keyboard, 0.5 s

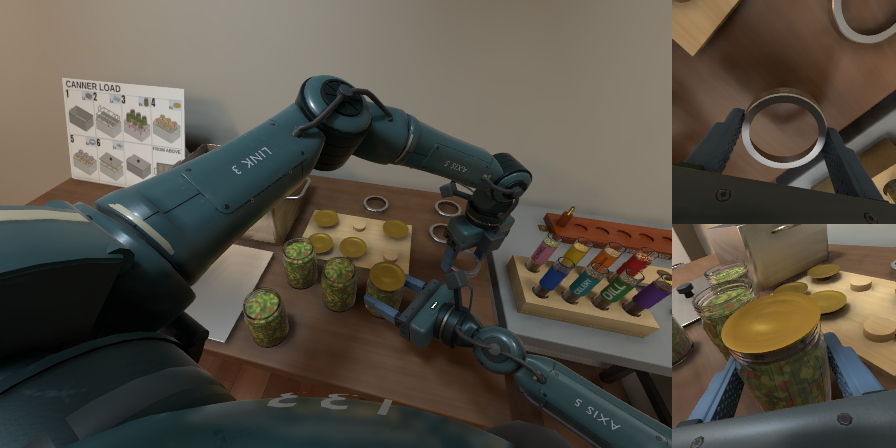R 92 464 314, -69 26 67, 70 1 71, 69. L 266 458 379, 1 100 1, 94 -1 34, 71. Base. Head 33 43. Camera 520, 0 68 73, 100 0 0

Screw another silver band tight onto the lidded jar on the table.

R> x18 L> a86 r68 s37 q19 x14
